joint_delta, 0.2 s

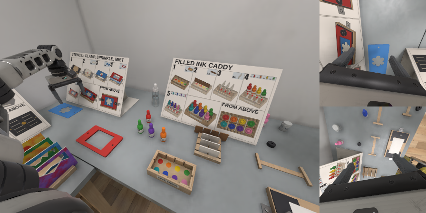R joints 136 33 -126 74 -52 94 -87, 493 -240 266, 0 0 -100, -89 -46 0, 110. L joints 109 79 -106 46 91 -94 49, 352 686 93, 0 0 -100, -99 13 0, 100. Torso joints 327. Base. Head 29 35. Camera 117 42 396, 72 39 -58, 48 -88 0

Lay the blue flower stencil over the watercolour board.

R499500500501499499500500 L486490449419546539542500 T501
